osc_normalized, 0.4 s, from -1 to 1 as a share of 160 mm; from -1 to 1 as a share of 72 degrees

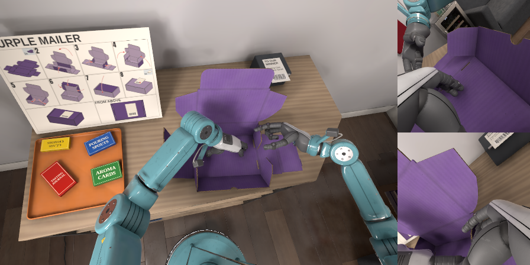R 502 -136 98, -8 98 -17, 88 -1 -47, 49, tips 15 1 125, 16 86 126, 6 43 74. L 479 -26 15, 1 -2 -100, 2 100 -2, 96, tips 16 9 123, 21 -105 124, 3 -106 125. Base. Camera 261 140 694, 40 -11 -91, -8 -99 8

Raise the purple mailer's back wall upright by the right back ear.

[-0.118, 0.002, -0.047, 0.003, -0.019, -0.011, -0.06, 0.000, 0.000, 0.000, -0.007, 0.026, -0.001, 0.000, 0.000, 0.000, -0.319, -0.041, 0.469, -0.004, -0.028, 0.005, -1.00, -0.022, 0.020, 0.002, 0.000, 0.000, 0.000, 0.006, -0.007, -0.003, 0.000, 0.000, 0.000]
